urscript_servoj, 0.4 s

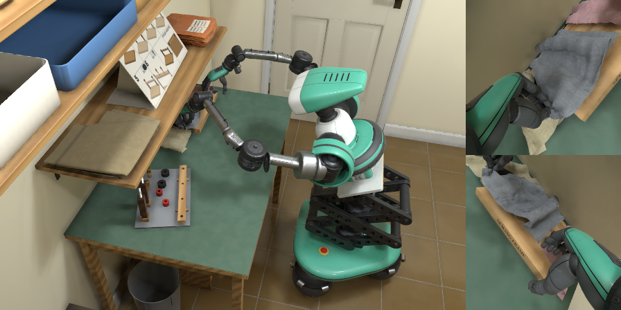R joints 130 52 -83 86 89 -68 11, 715 -217 74, 3 2 -100, 91 41 4, 67, tips 15 6 125, 21 88 126, 4 88 125, -12 88 122, -28 90 109. L joints 131 21 -86 64 80 -67 26, 773 42 72, 4 0 -100, -94 35 -4, 0, tips 16 -41 123, 22 -52 125, 4 -50 124, -12 -47 122, -28 -49 109. Torso joints 18. Base. Camera 196 1478 1286, 18 -72 -67, -97 -25 0
servoj([2.2727, 0.9072, -1.4442, 1.4955, 1.5464, -1.1835, 0.1938]) # right
rq_move(76) # right
set_thumb([0.015, 0.006, 0.125]) # right
set_index([0.021, 0.088, 0.126]) # right
set_middle([0.004, 0.088, 0.125]) # right
set_ring([-0.012, 0.088, 0.122]) # right
set_little([-0.028, 0.090, 0.109]) # right
servoj([2.2949, 0.3603, -1.5050, 1.1166, 1.3973, -1.1616, 0.4484]) # left
rq_move(255) # left
set_thumb([0.016, -0.041, 0.123]) # left
set_index([0.022, -0.052, 0.125]) # left
set_middle([0.004, -0.050, 0.124]) # left
set_ring([-0.012, -0.047, 0.122]) # left
set_little([-0.028, -0.049, 0.109]) # left
set_torso([0.018])
set_base([0.000, 0.000, 0.0000])

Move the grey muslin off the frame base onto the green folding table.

servoj([2.2961, 0.7947, -1.4965, 1.3761, 1.5159, -1.1531, 0.2467]) # right
rq_move(91) # right
set_thumb([0.015, 0.007, 0.125]) # right
set_index([0.021, 0.087, 0.126]) # right
set_middle([0.004, 0.087, 0.125]) # right
set_ring([-0.012, 0.087, 0.122]) # right
servoj([2.3112, 0.3608, -1.5311, 1.1160, 1.4189, -1.1497, 0.4500]) # left
set_thumb([0.018, -0.057, 0.116]) # left
set_index([0.020, -0.040, 0.120]) # left
set_middle([0.005, -0.047, 0.122]) # left
set_little([-0.027, -0.049, 0.109]) # left
set_base([0.000, 0.000, -0.0002])
